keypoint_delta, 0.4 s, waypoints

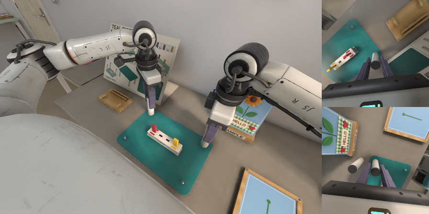R 165 386 237, 0 100 0, -50 0 -87, 36. L -45 388 392, 0 100 0, -41 0 91, 36. Base. Camera 464, 0 73 68, 100 0 0

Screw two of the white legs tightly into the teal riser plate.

R500500500456499506545499496 L501499500468501467529501533 B500500500
